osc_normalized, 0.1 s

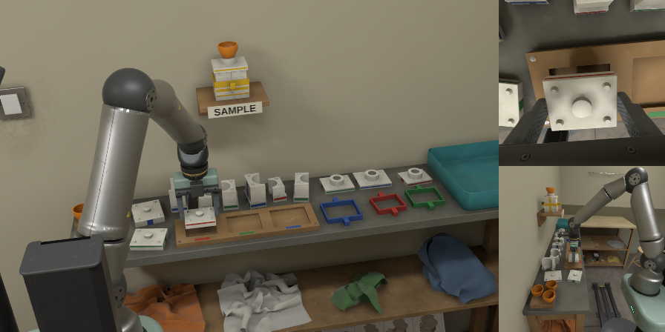R 431 -216 64, 0 1 -100, 1 -100 -1, 79. Base. Camera -901 -216 936, 87 -9 -49, -14 -99 -6

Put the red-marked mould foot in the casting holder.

[0.000, 0.000, 0.000, 0.000, 0.000, 0.000, -0.27, 0.000, 0.005, 0.000]
